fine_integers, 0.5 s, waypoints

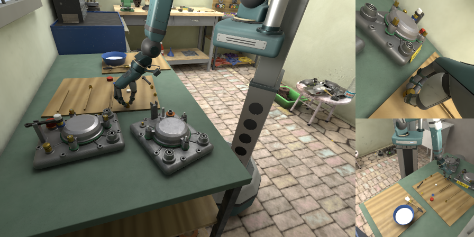R 363 460 834, 0 0 -100, 57 82 0, 10, tips 15 34 125, 25 58 126, 6 60 125. Base. Camera -133 946 1251, 38 -71 -59, -86 -50 6
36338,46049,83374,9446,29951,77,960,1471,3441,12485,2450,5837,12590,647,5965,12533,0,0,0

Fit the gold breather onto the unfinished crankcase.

36338,46049,85174,9457,29932,78,0,1671,5141,11885,2244,4807,12275,596,5153,12221,-14,1,-1
